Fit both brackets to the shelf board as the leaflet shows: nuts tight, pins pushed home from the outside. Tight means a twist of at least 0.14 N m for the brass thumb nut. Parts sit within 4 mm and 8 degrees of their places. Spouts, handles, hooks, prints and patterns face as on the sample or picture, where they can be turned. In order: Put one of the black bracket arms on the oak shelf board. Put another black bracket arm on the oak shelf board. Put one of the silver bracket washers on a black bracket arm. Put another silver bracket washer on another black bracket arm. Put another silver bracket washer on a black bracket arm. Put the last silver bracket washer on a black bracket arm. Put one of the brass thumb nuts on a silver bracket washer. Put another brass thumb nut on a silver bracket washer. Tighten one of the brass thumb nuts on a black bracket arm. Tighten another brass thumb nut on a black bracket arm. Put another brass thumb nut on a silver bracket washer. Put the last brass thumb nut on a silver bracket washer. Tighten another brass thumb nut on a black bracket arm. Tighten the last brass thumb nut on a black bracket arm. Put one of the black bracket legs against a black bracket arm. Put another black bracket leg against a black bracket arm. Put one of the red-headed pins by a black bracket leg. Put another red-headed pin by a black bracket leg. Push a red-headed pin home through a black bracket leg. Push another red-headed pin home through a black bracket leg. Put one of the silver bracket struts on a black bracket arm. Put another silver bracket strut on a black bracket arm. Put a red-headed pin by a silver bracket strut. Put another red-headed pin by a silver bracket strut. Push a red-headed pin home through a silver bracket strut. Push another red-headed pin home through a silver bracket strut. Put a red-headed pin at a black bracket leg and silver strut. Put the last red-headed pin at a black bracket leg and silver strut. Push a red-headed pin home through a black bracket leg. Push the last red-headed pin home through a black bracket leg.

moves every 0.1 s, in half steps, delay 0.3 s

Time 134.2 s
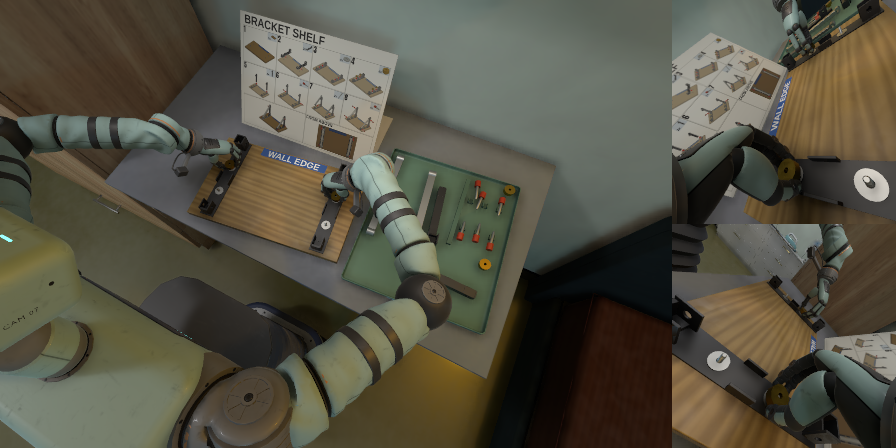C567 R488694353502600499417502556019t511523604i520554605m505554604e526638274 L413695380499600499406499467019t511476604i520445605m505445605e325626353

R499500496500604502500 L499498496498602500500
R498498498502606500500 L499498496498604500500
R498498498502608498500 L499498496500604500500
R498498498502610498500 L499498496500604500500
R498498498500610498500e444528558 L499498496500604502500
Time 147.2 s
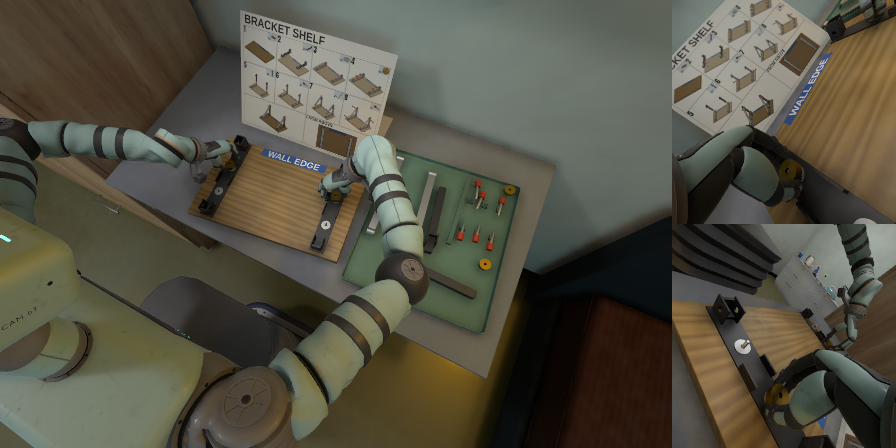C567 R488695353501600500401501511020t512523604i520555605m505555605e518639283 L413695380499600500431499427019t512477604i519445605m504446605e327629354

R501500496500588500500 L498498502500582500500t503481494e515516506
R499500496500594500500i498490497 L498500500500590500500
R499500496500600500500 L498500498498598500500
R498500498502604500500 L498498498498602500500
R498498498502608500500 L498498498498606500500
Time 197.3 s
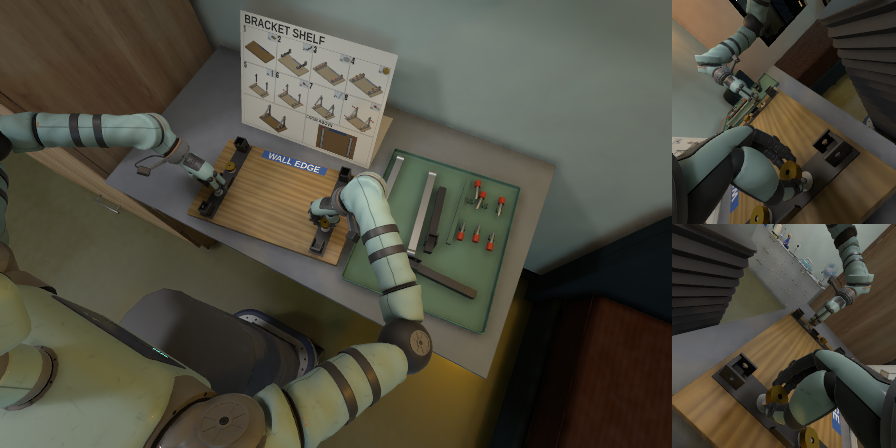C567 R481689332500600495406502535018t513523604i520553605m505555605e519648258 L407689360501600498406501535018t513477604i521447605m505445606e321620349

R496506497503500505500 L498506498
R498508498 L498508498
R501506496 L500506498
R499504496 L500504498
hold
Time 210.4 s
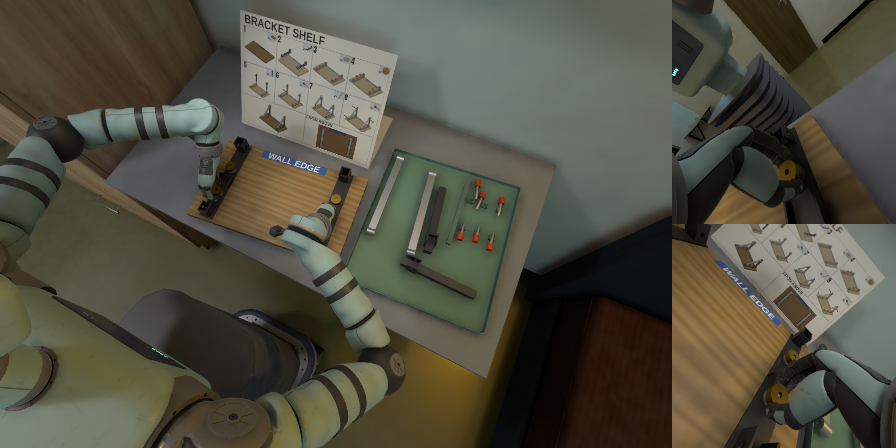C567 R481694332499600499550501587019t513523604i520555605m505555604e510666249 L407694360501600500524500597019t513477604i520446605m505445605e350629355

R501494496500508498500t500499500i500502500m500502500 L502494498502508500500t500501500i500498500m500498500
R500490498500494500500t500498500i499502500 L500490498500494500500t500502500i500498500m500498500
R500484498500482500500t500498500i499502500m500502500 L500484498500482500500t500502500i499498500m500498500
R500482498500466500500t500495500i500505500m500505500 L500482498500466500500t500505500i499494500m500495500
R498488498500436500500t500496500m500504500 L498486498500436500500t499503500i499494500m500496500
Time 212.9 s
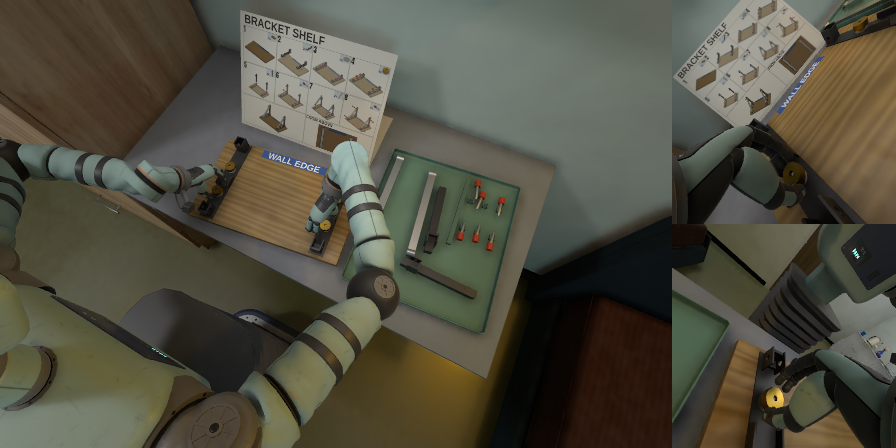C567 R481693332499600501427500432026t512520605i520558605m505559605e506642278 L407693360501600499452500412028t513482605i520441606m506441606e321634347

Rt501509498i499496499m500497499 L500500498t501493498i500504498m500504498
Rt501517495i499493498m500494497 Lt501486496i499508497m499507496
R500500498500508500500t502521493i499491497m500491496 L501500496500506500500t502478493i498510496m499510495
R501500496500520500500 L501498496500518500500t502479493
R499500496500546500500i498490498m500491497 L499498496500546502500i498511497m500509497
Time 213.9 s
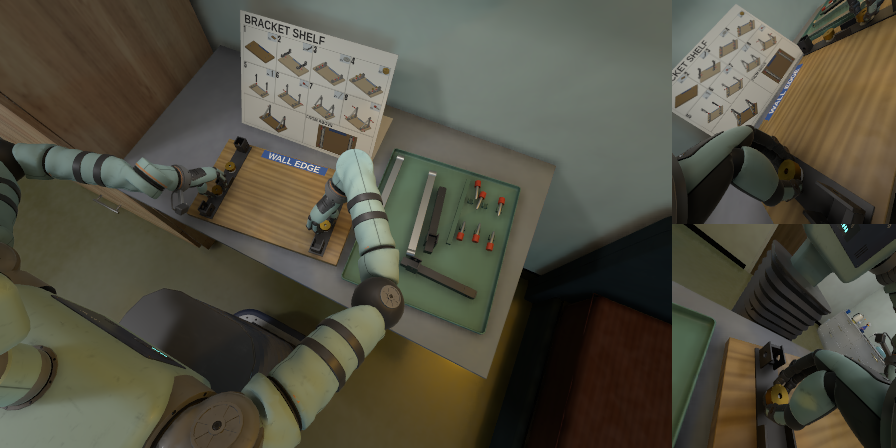C567 R481694332501600500408501461019t512523604i520555605m505555605e508645275 L407695360499600500425499434019t512477604i520445606m505445605e319633346

R500500498502584502500 L500502500500580500500e523498512
R500500498500590500500 L500500500500590500500
R501500496500600500500 L500500498498602500500
R501500496502606500500e508520447 L500500498498608500500
R501500496502606500500 L501498496498610500500
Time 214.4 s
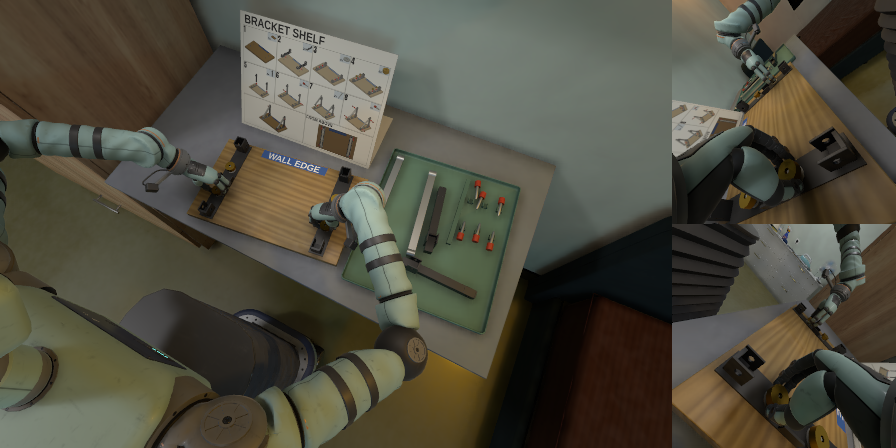C567 R481694332501600499411501545019t511523604i520555605m505555605e517652255 L407695360499600501401499515019t513477604i520445606m505445605e319621348

R501500496502606500500e481536481 L501498496500610502500
R501500496502608500500 L501498496500608502500
R500500498502608500500 L501498496500608502500
R500500498500608500500 L500498498500610500500
R500498498500608500500 L500498498502610500500
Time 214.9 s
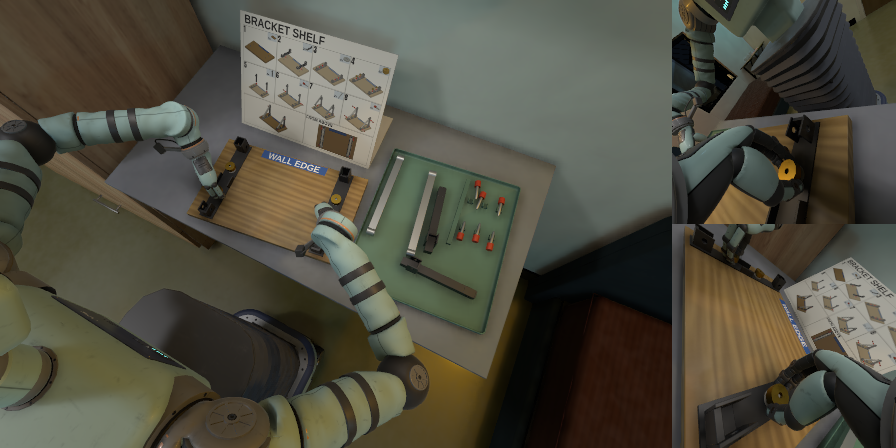C567 R481694332500600499488501599019t512524604i520556606m505556605e518658244 L407695360500600500460500592019t513477604i520445606m505446605e335629353

R500498498500604498500t503515495i499491497m500493497 L500498498502604502500t502484495i499509497m500507497
R499498496500572498500t501506499i500497499m500497499 L500498498502572502500t500494499i500504499m500503499
R499498496500534498500t499500500i500501500m500501500 L500498498502536502500t500501500i500499500m500499500
R500496498t499499500i500501500m500501500 L500494498m500499500
R500492498500498498500t499498500i499502500m500502500 L500490498500498500500t500502500i499498500m500498500
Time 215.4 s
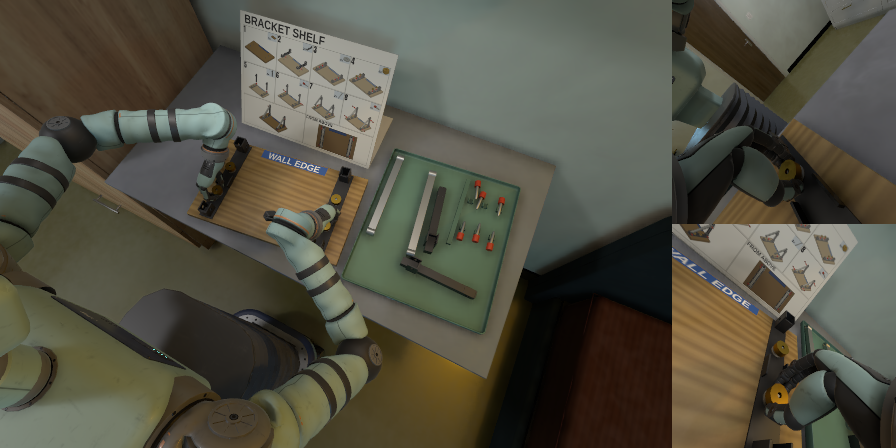C567 R481694332499600499570501572019t513523604i520556605m505555605e499673253 L407695360501600500547500588019t513477604i520445606m505446605e356630355

R498484498500484500500t500498500i499502500m500502500 L500486498500484500500t500502500i499498500m500498500
R498480498500470500500t500496500i500505500m500505500 L498482498500470500500t500505500i500494500m500495500
R500486498500444500500i500504500 L498486498500442500500t500504500m500495500
R500494498500416500500 L498492498500414500500t500502500i500497500
R500496498500402500500 L498496498500400500500
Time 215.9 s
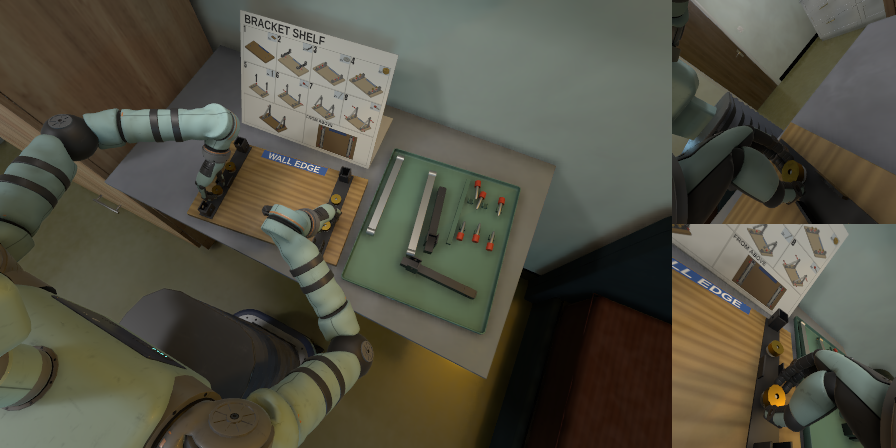C567 R481692332500600499574501567025t512521604i519559606m506558605e495675254 L407693360500600500554500584025t513480604i519442606m505443605e358628355

R501496496500398502500 L498498498500398500500e426500495
R500494498500398502500i500499500 L498498498500398498500
R500494498502398502500 L498498498500398498500
R500496500502400502500e519466505 L498498500500396498500
R502496500502400502500 L498498500500396498500
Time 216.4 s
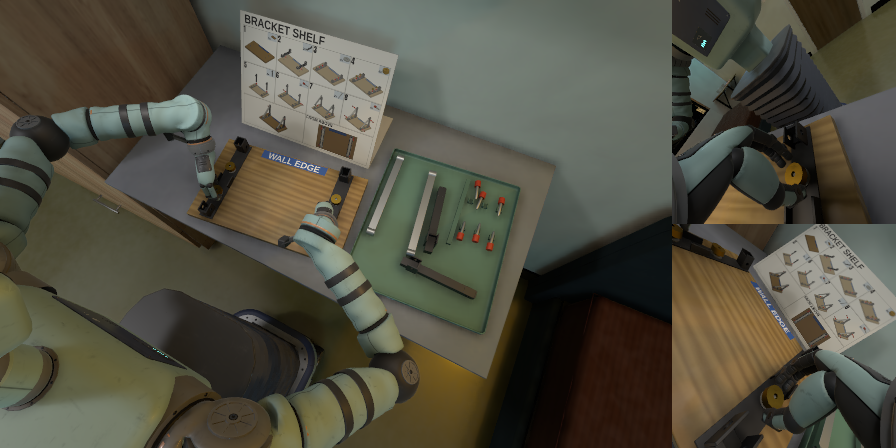C567 R481692332501600498501502600032t512517604i519562606m506562605e515662246 L407692360499600501473499596033t513483604i519438606m505438605e343628355

R502496500500400502500e498480542 L498498498500398498500e440470481
R500496498500400502500 L498498498500398500500
R498496498500406502500 L498498498500404498500
R498496500500414500500 L501496494500414498500e479490491
R498496500500414500500 L501496492498416498500e478538484
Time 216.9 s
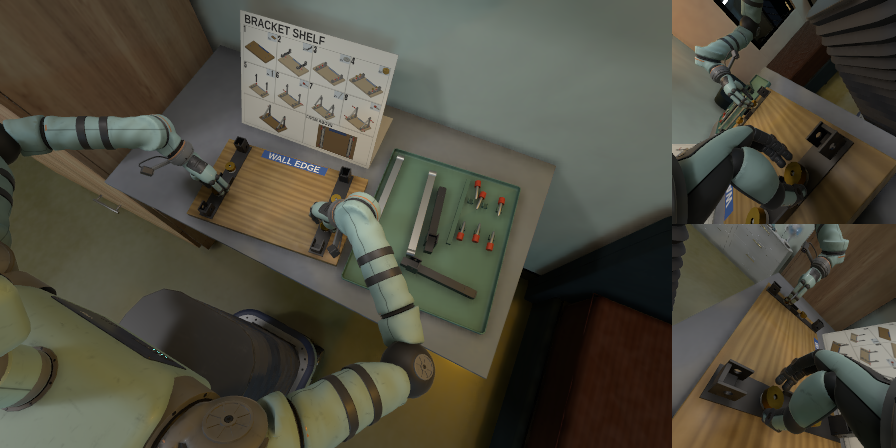C567 R481692332501600499420501559032t512517604i519561606m506562605e520653249 L407692360498600501405498532032t513483604i519438606m505438605e322623350

R498496498500408500500 L500498498500406498500e484566483
R498496498500402500500 L500496502502398498500
R498496498500400498500 L502496502502394498500
R500502498500412498500t500505500i501494500m500495500 L502500500502406498500t500494500i501507500m500505500
R500514498500436498500 L500512498502434500500
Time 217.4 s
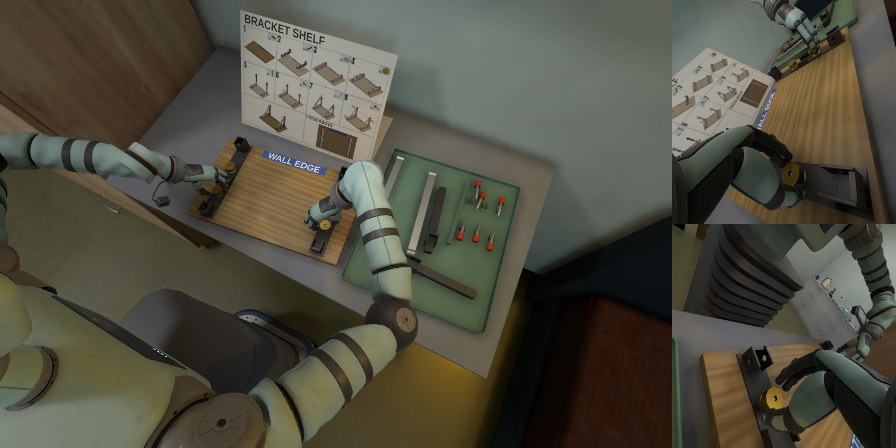C567 R481692332500600500403500477032t512517604i519561606m506562605e514647267 L407692360499600499414498449032t513483604i519438606m505438605e316626346

R500514498500462498500i500494500m500495500 L500516498502462502500i500507499m500505500
R499506496500484498500t500504500i500494500m500495500 L500508498502484502500t500501500i500507499m500505500
Rt500499500i500498500m499500500 Lt500501500i500503500m500505500
Rt501507499i499496499m500498499 Li500501500m500503500
R500500498498500500500t502515496i499493498m500495498 Lt500491499i499503499m500502499
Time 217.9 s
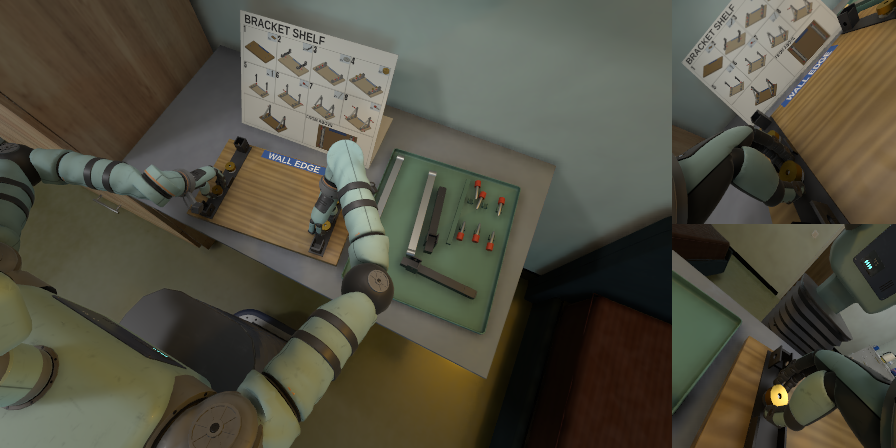C567 R481694332500600501433500425023t512521604i520556606m506557605e504642280 L407694360500600500461500408023t513479605i520445605m505443605e323639347

Rt502521493i498490496m500491496 Lt501483496i498507498m500505497
Lt502478493i498510497m500509496
R498498498502506500500t502520494i498489497m499490497 L498498498500504500500
R498498498502516500500 L498498498500516500500t501480493i499512496m500510496
R498498498500540500500 L498500498500540500500
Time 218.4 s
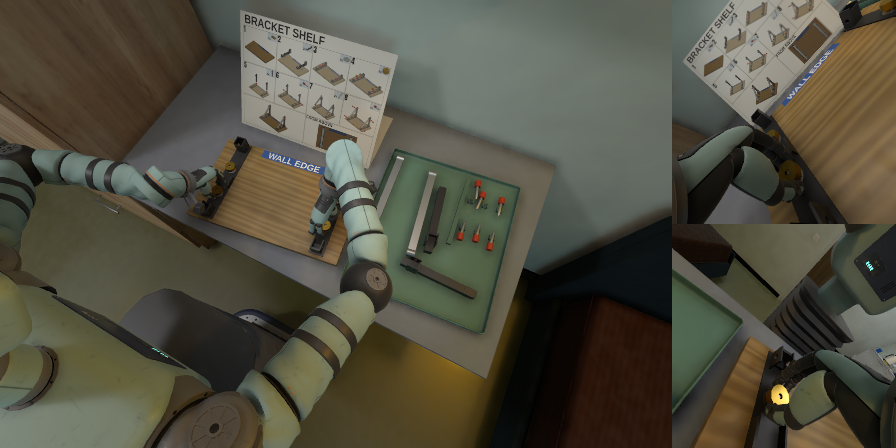C567 R481694332500600500434500425019t513523604i520554605m506556604e503642281 L407695360500600500461500408020t513478605i520446605m505445605e324639347

R498500498500574500500m500491497 L498500498500574500500
R500500498500596500500 L498500498500598502500
R500500498500604500500 L499500496500608502500
R500500498500602500500 L498500498498604500500e505426517
R502500498502594502500e526534425 L498502500498592498500
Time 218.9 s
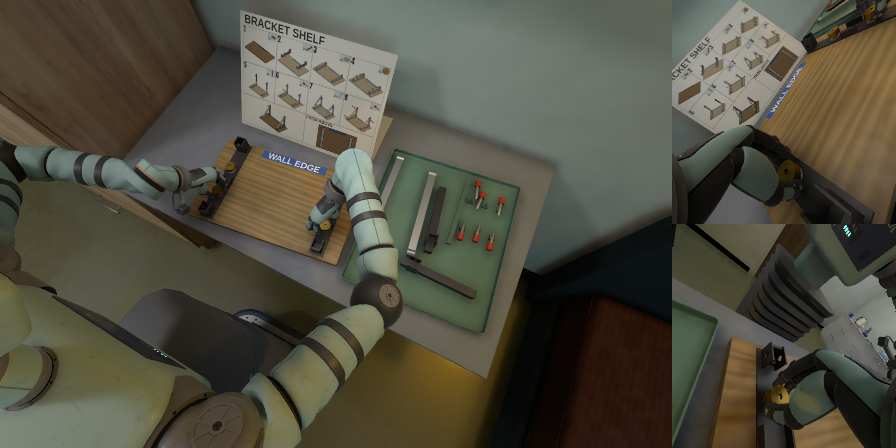C567 R481694332501600500410501457019t513523604i520553606m505555605e508645275 L407695360499600500427499431018t513477604i521447605m506445605e319635346

R502500498502586502500 L498502502500584500500e524484514
R502500498500592500500t500520493 L498500502500590502500
R502500498500600500500 L500500500498602500500
R502500498502604500500e509518445 L500498500498608500500
R502500498502606500500 L500498500498610500500t503481494m499511496
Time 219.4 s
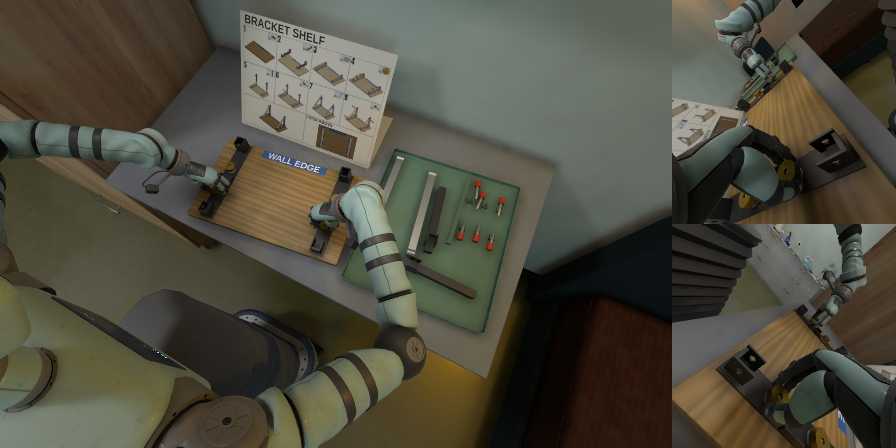C567 R481694332501600499410501543018t513523604i520554606m505556605e517653256 L407695360499600501401499514018t512477604i521447605m506445605e319621348

R502500498500608500500 L502498498500610500500
R500500498500606500500e468546499 L502498498500608500500
R503500496502606500500 L500498498500608502500
R503500496502608500500 L500498498502608502500
R503500496500608498500 L500498498502610500500
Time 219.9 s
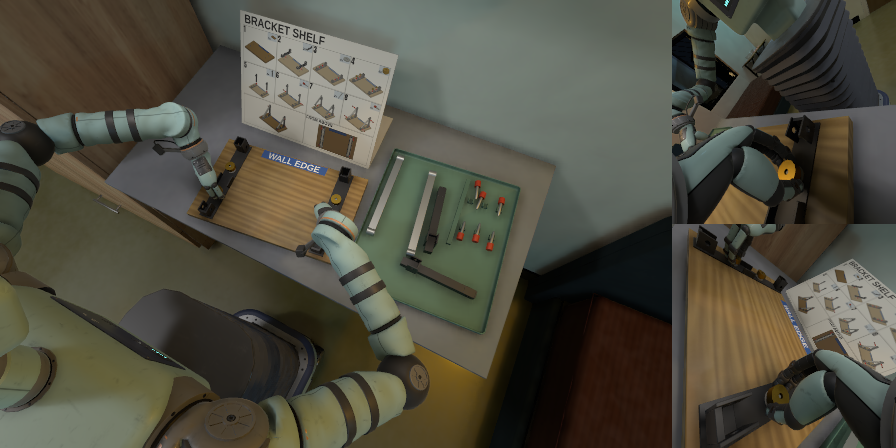C567 R481694332500600498486502599018t512524604i520554606m505556605e518657244 L407695360501600500458500591018t513477604i521447605m506445605e335629353

R503498496500606498500t501516495i498491497m500491497 L500498498500608500500t502483495i497509497m499509497e575492501
R501498496500576498500t500507498i499496499m500496499 L502498498500578502500t501493498i499504499m500504499
R501498496500540498500t499500500i500501500m500501500 L502498498502538502500t499500500i500499500m500499500
R501496496t500499500i500501500m500501500 L503494496t499501500i501499500m500499500
R501492496498498498500t499499500i500501500m500502500 L501490496502500500500t499502500i500499500m500498500
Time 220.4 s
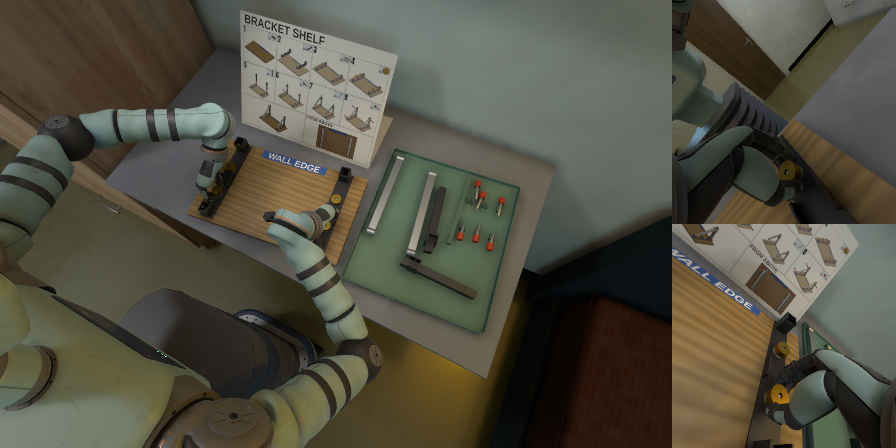C567 R481694333499600500573501568019t513524604i520554606m506556605e500673252 L407695360501600499552500585019t514478604i521447605m505446605e356629355

R503486496498484498500t500498500i500502500m500502500 L500486498500486500500t500502500i500498500m500498500
R503480496500474500500t500496500i500504500m500504500 L500480498500472500500t500504500i500496500m500496500
R501484496500446500500t500494500i499507499 L501484496500446500500t499504500i499493500m500495500
R498494498500416502500i499505499 L501492496500416500500t499502500
R500496498500402502500t500498500i500502499 L498498498500400500500i499497500m500498500
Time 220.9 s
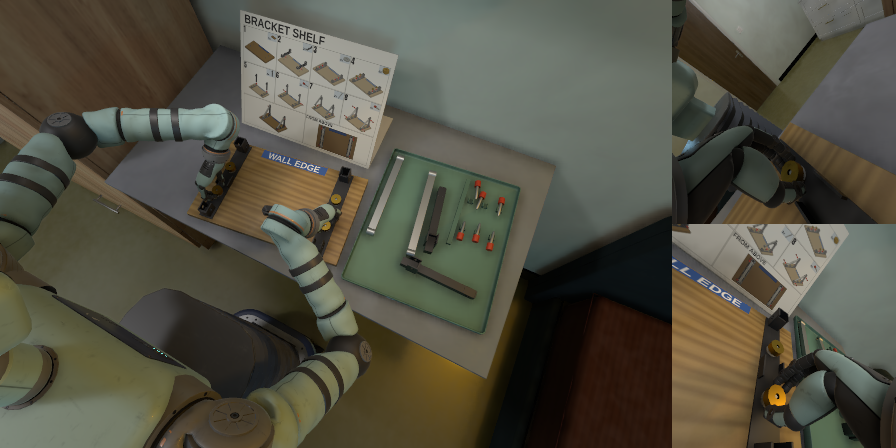C567 R481693332500600499575500567025t512521604i521557606m506559605e494676254 L407693360501600500554500584025t514480604i521444606m505443605e358627356

R500496498500400502500 L498498500500398500500
R498496498502398502500i500499500 L498498500500398500500
R500496498502398502500t500501500 L498498500500396498500e419492486
R502496500502400502500 L498496498500396498500
R502496500500400502500e510472524 L498496498500398498500
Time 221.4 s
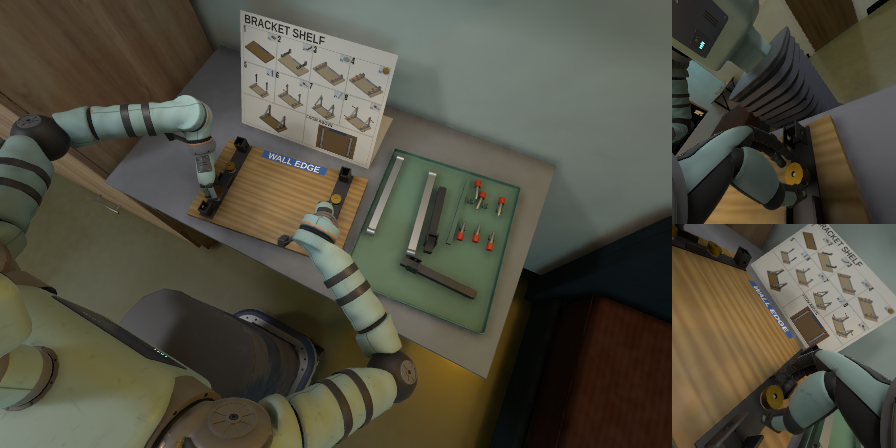C567 R481692332501600498503502600033t512516604i520562605m506562606e514663246 L407692360499600501475499597033t513483604i520438606m506438605e343627355

R500496500500398502500 L498498500500398498500
R500496500502400502500 L498500500500398498500
R500496500502408500500 L498498498500404498500
R498496498500416500500 L499496494500416498500
R498496498500418500500 L501496492498420498500e480528487
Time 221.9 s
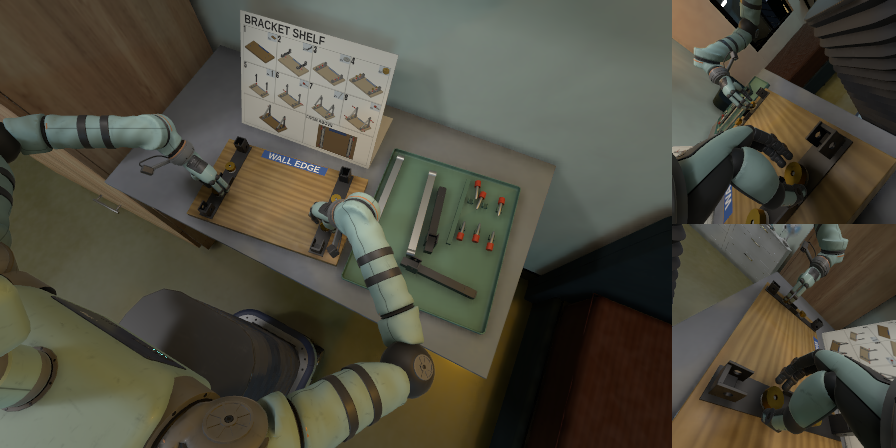C567 R481692332501600499420501561032t513517604i520562605m506562606e520653249 L407692360498600501406498534033t513483604i520438606m506438605e323623350

R498496498500410500500 L501498496500410500500e482562485
R498496498500402500500 L500496500502398500500
R498496498500400498500 L502494502502394498500
R500500498500408498500t500504500i500496500m500495500 L502498502502404498500t500496500i500505500m500504500
R500510498498432498500t500505500i500495500m500494500 L500510500504428501500t500494500i500506500m500505500
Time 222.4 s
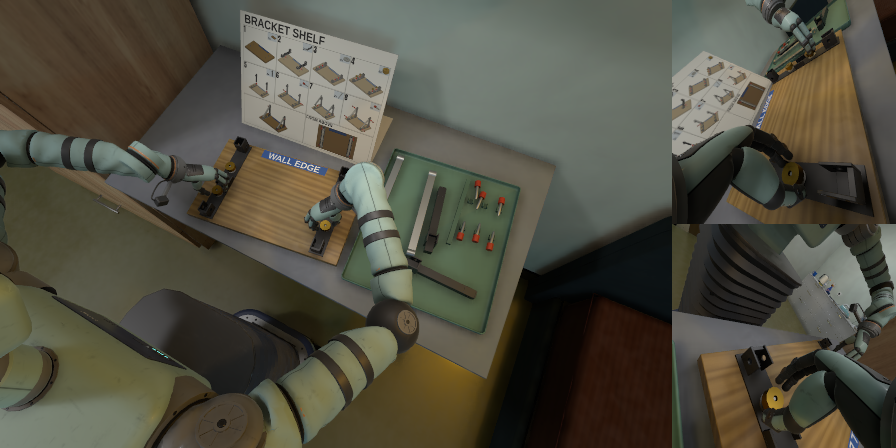C567 R481692332500600500402500480032t513517604i520562605m506562606e514647266 L407692359498600499412498452033t513483604i520438606m506438605e316624346

R498516498498458498500m500494500 L500516498504456501500i500506500m500505500
R499510496500480498500t500504500i500495500m500494500 L501510496502480500500t500495500i500506500m500505500
Rt500499500i500495500m500494500 Lt500501500i500506500m500505500
Ri500495500m500499499 Lt500499499i499502499m500501499
Rt500502500i500499500m500498499 Lt501491498i499505498m500505498
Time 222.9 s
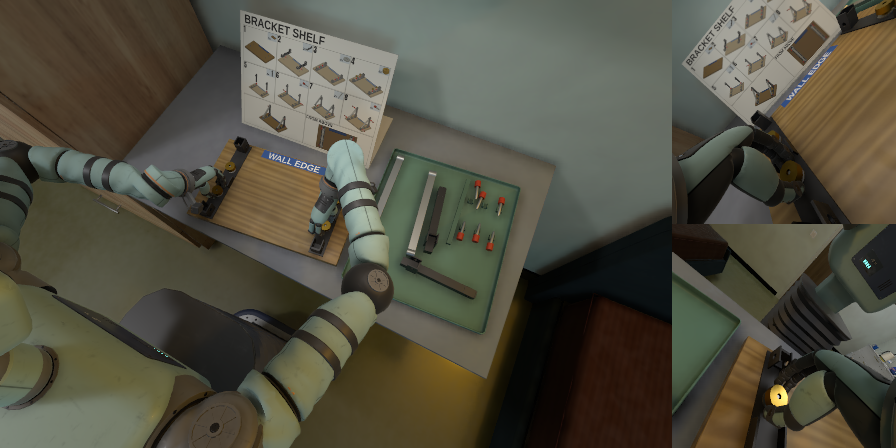C567 R481694332500600500433500426023t513521605i520557605m506556606e504642280 L407695360500600500460500408023t513479605i520444606m505443605e324637347

R500498498500500500500t501511498i499497499m499495498 Lt502482495i498508497m499508496
R500498498t501519495i499494498m499491497 Lt502479494i498510497m499510496
Rt502520494i499492497m499489496 Lt502481494i498510497
R500498498500506500500t501514496i499494498m500492497 L500498498500506500500i499511497
R500498498500518500500 L498498498500516500500t501481494
R498498498500544500500 L498500498500542502500
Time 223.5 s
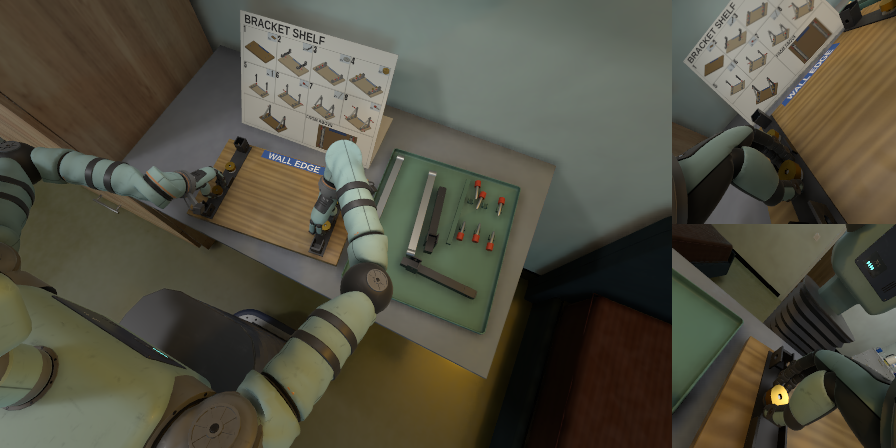C567 R481694332500600500434500425020t513522605i520554605m505554606e503642281 L407695360500600500461500408019t513477604i520446605m505444605e324638347

R500498498500576500500t500515496i499494498m500491497 L500500498500578502500
R500500498500598500500 L498500498498602500500
R500500498502604500500t501517495i499493498e538540421 L499500496498608500500
R500498498502600500500t501519494i499492498m499490496 L498500498500602500500e510430516
R502498498500590502500t502520494m499489496 L498500498500590498500
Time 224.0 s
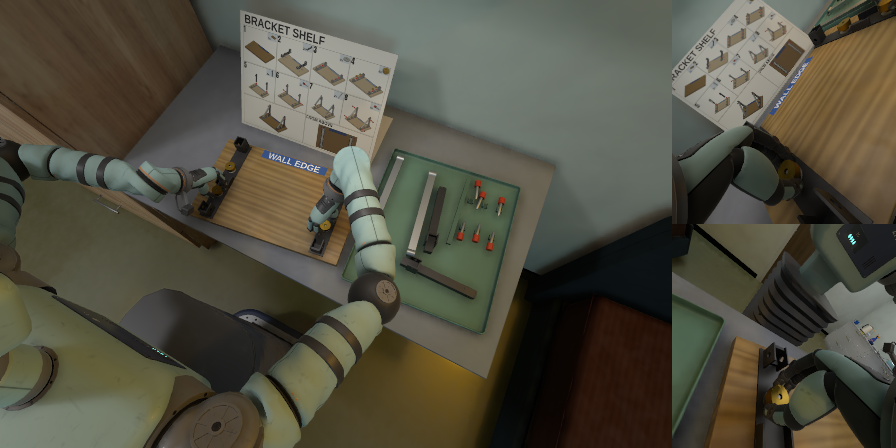C567 R481695332501600500413500451019t513522604i520554605m505554605e508645275 L407695360499600500433499425018t513476604i521447605m505445605e319633346

R502498498502582502500 L500502500500582500500e521494511
R502498498502586500500 L500502502500588502500e525538508
R500500498500598500500 L500500500498602500500
R500500498500604500500e508518449 L500498498498608500500t498482494i497511496
R501500496500604500500 L500498498498610500500
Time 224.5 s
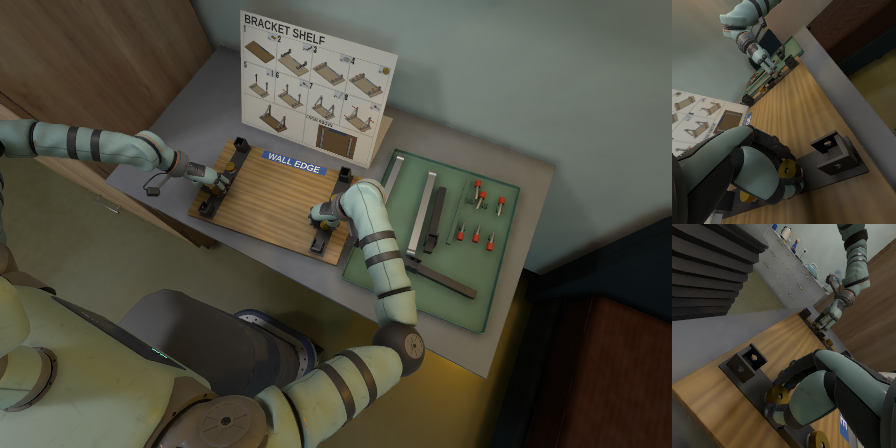C567 R481695332500600500407500537019t513523604i520554605m505555606e517653255 L407695360499600501400499505018t515476604i521446606m505445605e319620348

R501500496500604500500e483536481 L502498498498610500500
R500500498500606500500 L502498498500608500500
R500500498500606500500 L502498498500608500500
R500500498500606498500 L502498498500608500500
R500500498500606498500e414562543 L500498498502610500500
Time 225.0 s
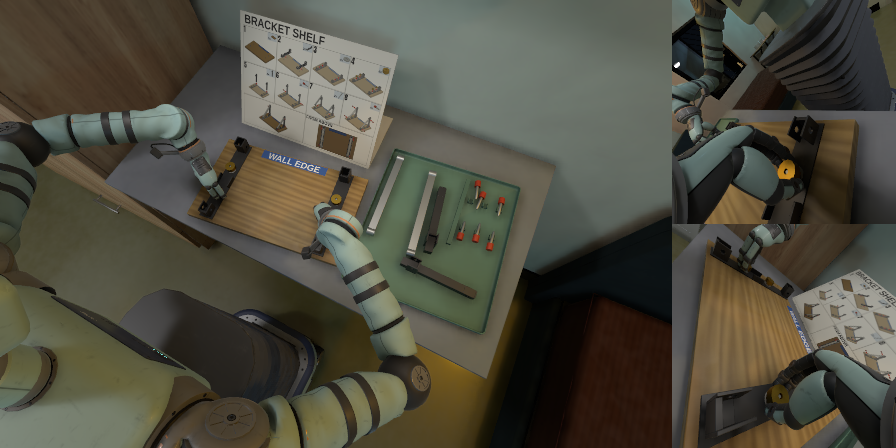C567 R481695332500600499476501597018t513523604i520554605m505555606e518658244 L407695360500600500450500586018t513476604i520446605m505444605e334629353

R500498498500604498500 L500498498502606502500
R499498496498572498500 L500498498500572502500
L500498498500530502500
R499498496498506498500t500519494i498491497 L501498496
Rt500517494i498492497
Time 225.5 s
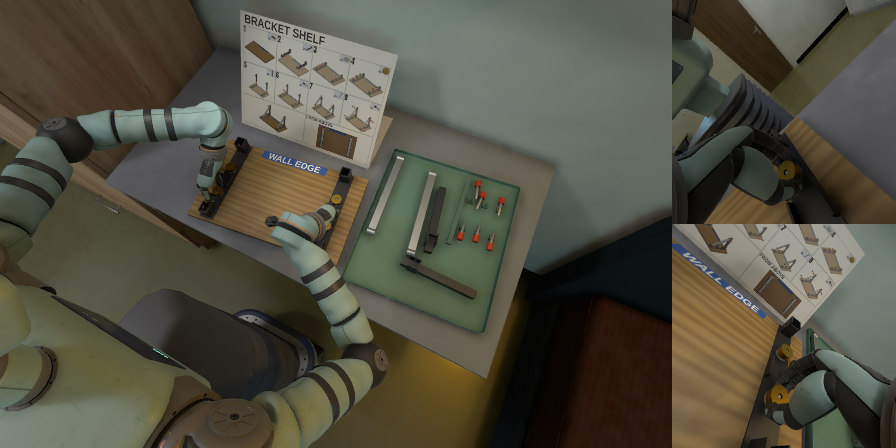C567 R481695332498600501568501573018t513523604i520554605m505555606e499674252 L407695360501600500546500589018t512476604i520446605m505444605e356630355

Rt500518494
Rt500516495m500490496 Lt500484495i499508498m500508497
Rt500507498i500497499m500496498 Lt500493498i500504499m500504499
Rt501500500i501500500m500501500 Lt500501500i500499500m500499500
Rt500499500i500501500 Lt500501500
Rt500499500i500502500m500502500 Lt500501500i499498500m500498500
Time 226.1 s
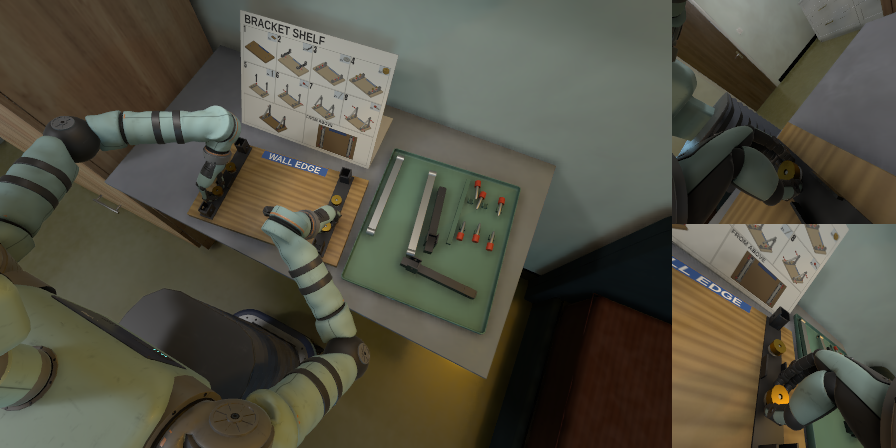C567 R481695332500600500577500564019t513523604i519554605m505555606e493676253 L407695360500600500557500582019t512476604i520446605m505444605e358629355

Rt500498500i499503500m500502500 Lt500502500i500498500m500498500
Rt500496500i500505500m500505500 Lt500505500i500495500m500495500
Rt500495500i500506500m500507500 Li500494500
Rt500497500i500504500 Lm501498500
Rt500499500m500506500 Li500498500
R500498500m500505500
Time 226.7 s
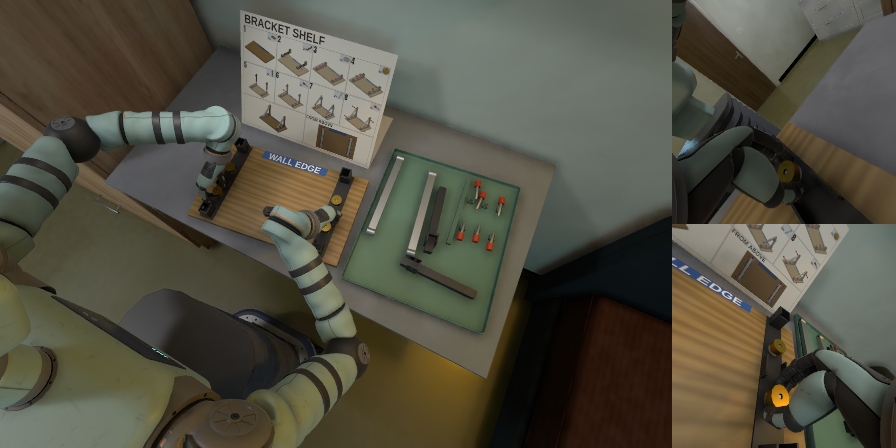C567 R481695332500600500577500564027t513518605i520559605m505558606e493676254 L407695360500600500557500582028t512481604i520442605m505440605e358630355

Rm500505500 Lt501500500
hold
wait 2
R500488498500488500500 L500486498500490500500
R502478498500472500500m501503501 L503476496500474500500
R502482498500444500500m500499500 L503480496500444498500
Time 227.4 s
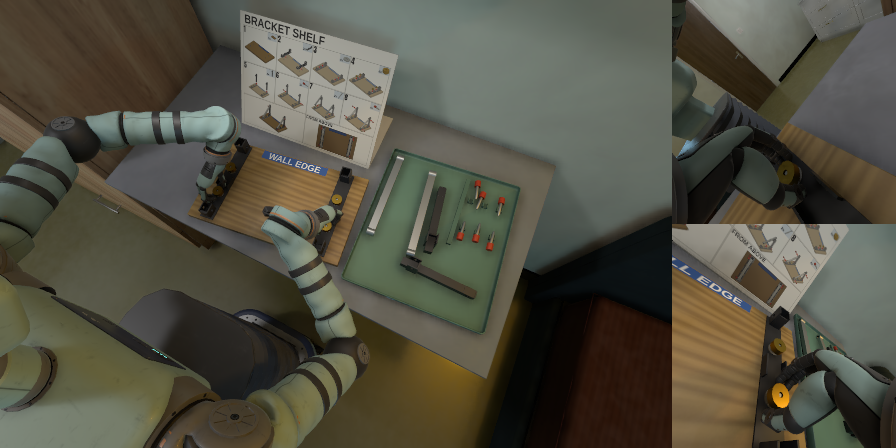C567 R481695332500600500577500564033t513516605i520561605m505563605e493676254 L407695360500600500557500582032t513483604i520438605m505439605e358630355

R501492496500418500500m500497500 L501492496502416498500e451496503
R499496496500406502500 L499496496500404500500
R498496498500402502500m500498500 L498498498498402500500
R500494498500400502500 L498498500500402500500
R500496498502400502500m500499500 L496498499500402500500
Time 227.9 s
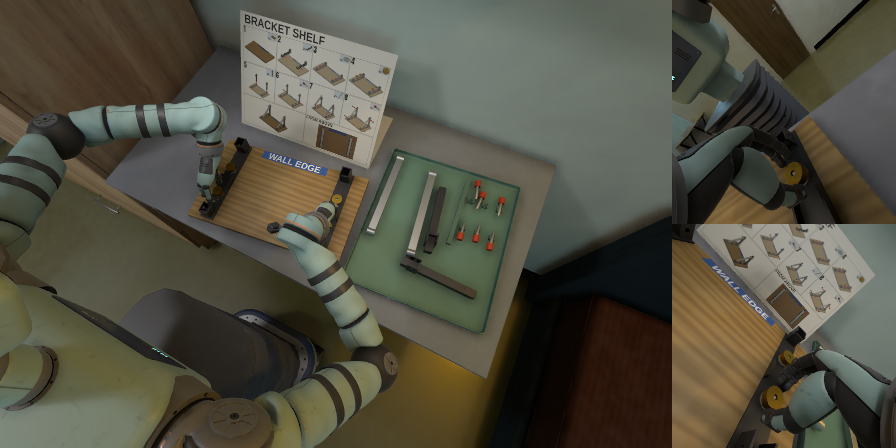C567 R481692332501600499538501592033t513516605i520561605m505564605e506669249 L408692360500600501512499599032t513483604i520438605m505439605e351628356

R500496498502402502500 L498498500500402498500
R500496498500402502500e510474524 L498498500500402498500e428482481
R500496500500402502500 L498498498500402498500
R500498500502406502500 L500498498500406498500
R500508500502428500500 L500506498500426498500
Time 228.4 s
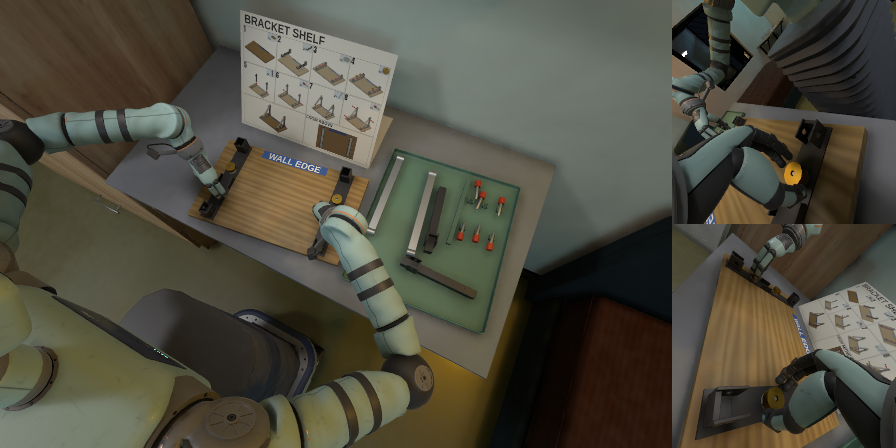C567 R481692332501600499449501586032t513516605i520561605m505562605e520655244 L407692360499600501428499569032t513483604i520438605m505439605e330627352

R500516498500452500500 L501516496501452496500
R498510498500476500500 L501512496500478498500
L499502496500494500500
hold
R500498498500500500500t500503500i500498500m500497500 Lt500497500i500503500m500502500
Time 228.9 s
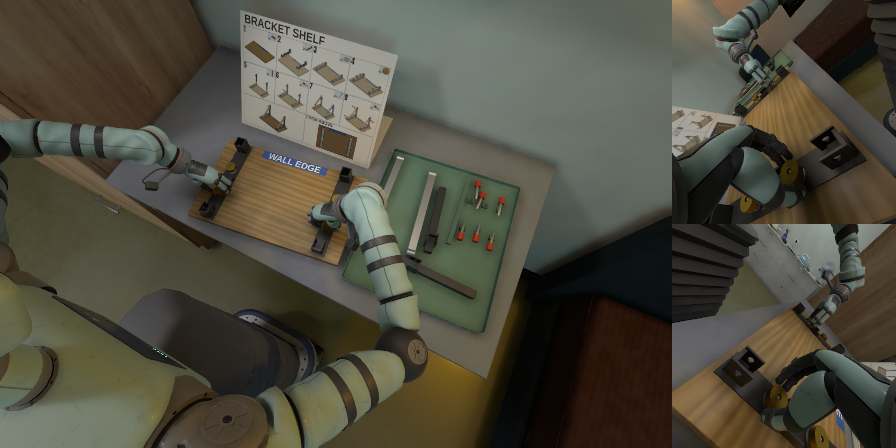C567 R481694332500600500407500536032t513516605i520561605m505562605e518653255 L407695360500600500400500510032t513483604i520438605m505439605e320621349

R500498498t500505500i500496500m500495500 Lt500495500i500505500m500505500
Ri500496500 Li500505500
Rt500505500i500496500m500495500 Lt500496500i500505500m500505500
Rt500504500i500496500m500495500 Lt500501500i500505500m500505500
Rt500499500i500496500m500499500 Lt499500500i500501500m500501500
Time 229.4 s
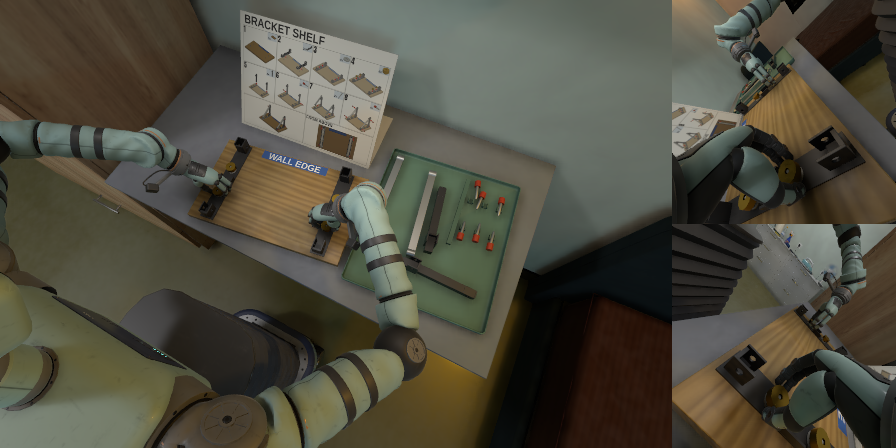C567 R481695332500600500406500535026t513519605i520559605m505558605e517653255 L407695360500600500400500509026t513480604i520442605m505442605e319621349

Ri500495500 Lt500492498i499503499m500503499
Rt500508498i500498499m500496498 Lt501483496i499506498m500506498
Rt501516496i499494498m500492497 Lt502479493i499510497m499509496
Rt501516496 Lt502481494
R500496498500506500500 L500496498500506500500t502480494i498511497m499510496
R500498498500538500500i499494498 L500498498500542502500t502484495i498510497m500508497
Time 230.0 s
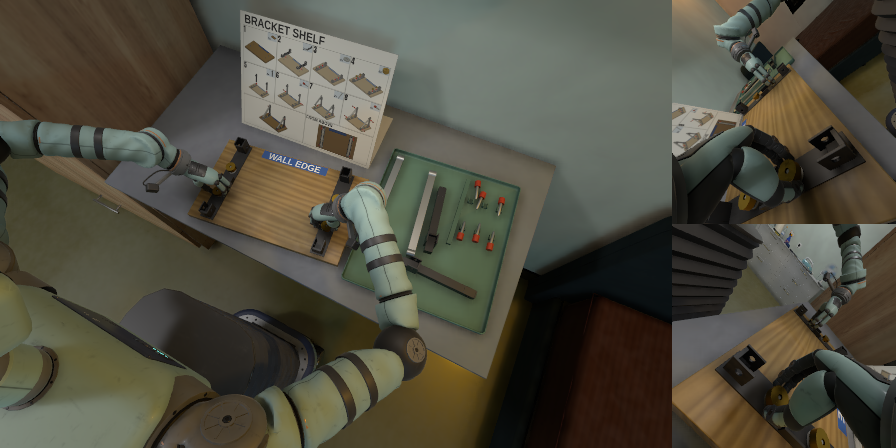C567 R481695332500600500406500535021t513521604i520555605m505556605e517653255 L407695360500600500400500509021t513478604i520445605m506445605e319621349

R500498498500572500500e509516455 L500498498500580502500t502487497i499508498m500506498
R501498496500588500500t501515496m499492497 L500498498500598500500t501486496i499509497m500507497
R500498498500592500500t502517495i499493498m499490497 L500498498500602498500t502484495i499510497m500508497
R500498498500592500500t502518494i499491497m499489496e494522471 L499498496500602500500t502482494i498511497m500509497
R500498498502586500500t503519494 L498498498500594500500t502481494
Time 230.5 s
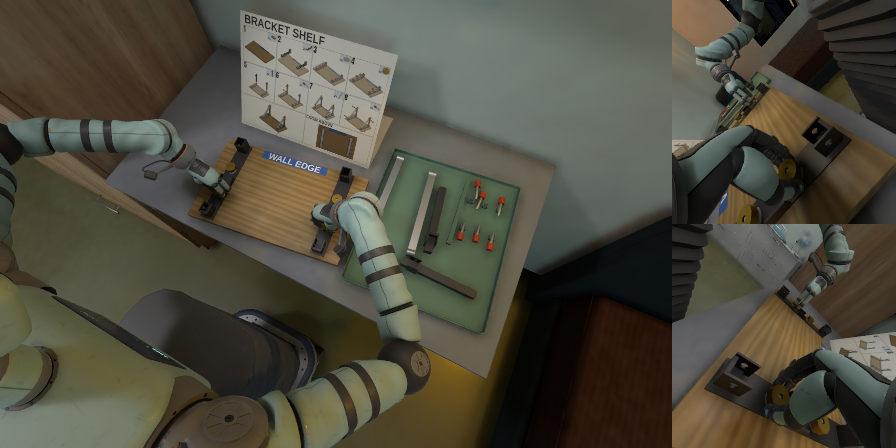C567 R481695332500600499425501566020t513523604i520555605m506556605e518654250 L407695360499600500412499547020t513477604i520444605m505445605e323624350

R500498498502556500500t506519494 L498498498500558500500t501483494m500508497
Rt506516496i498492498m500491497 L498498498500522502500t500481494i499512497
Rt506514496i498493498m500492497 Li499512496
Rt507516496i498492498m500491497 L496498497
R500496498500508500500t507519494i498491497m500489496 L496498497502506500500t498481494
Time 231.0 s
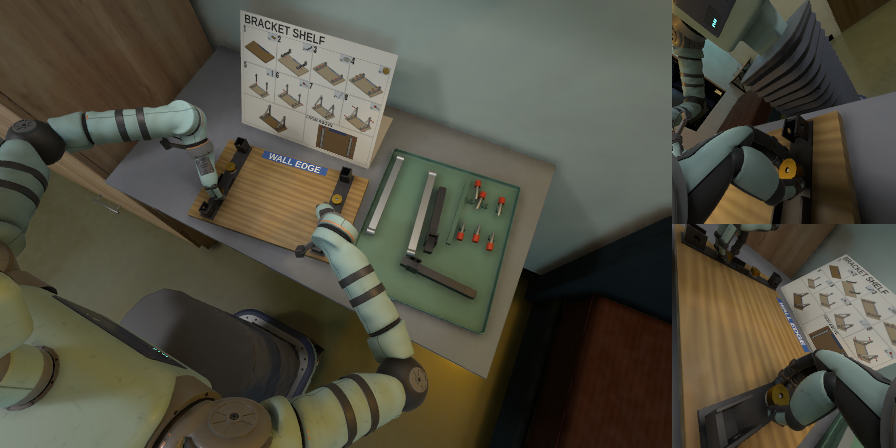C567 R481695332499600500482500598019t510524604i521554605m505555605e517659243 L408695360501600500467501594019t515477604i519444606m505446605e339630354

R499498496500542500500 L496498497502540500500
R498498498500572500500i498490497 L496498497502570500500e562496507
R500498498500554500500t507519494 L498498498502554500500
R500496498500522498500
L496496497500504502500
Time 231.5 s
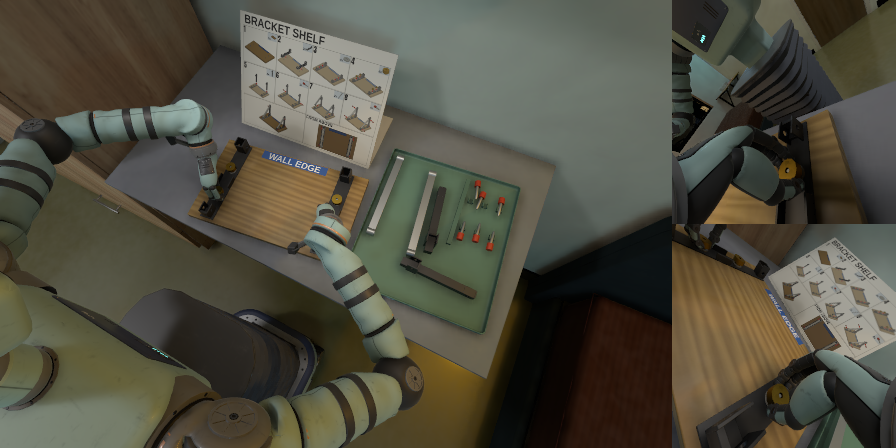C567 R481695332500600500503500600019t510524604i521555605m506556605e516661243 L408695360501600500488500599019t515477604i520445605m505447605e343630354

Lt496481493
Rt509519493m498489495
R500498498500506500500 L496498499502506500500
R500498498500538500500 L496498499502542500500
R500496498500564500500 L496496497500572500500
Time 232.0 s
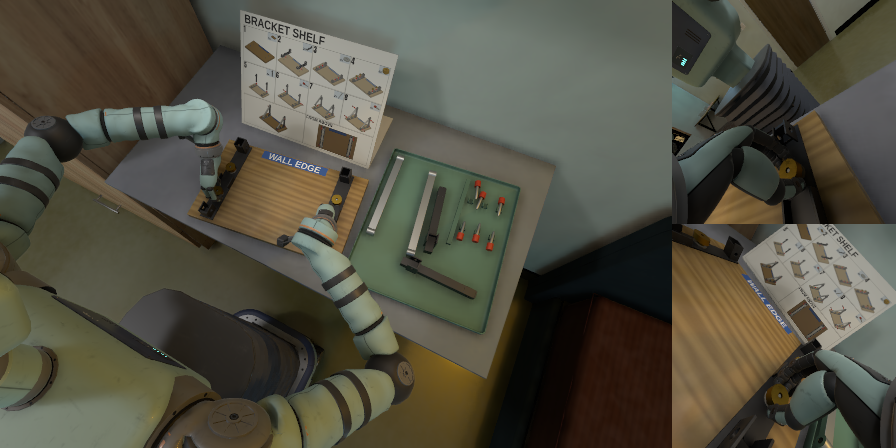C567 R481695332500600500520500598018t510524604i521554605m506555605e513664245 L408695360500600499504501600019t516477604i519445605m505447605e349629355

R500496498500548500500 L498498498500554500500t495481493
R498496498500520498500 L498498500
Rt510520494i497490497m500491497
Lt493481494
R500496500500506500500 L496496497502504500500
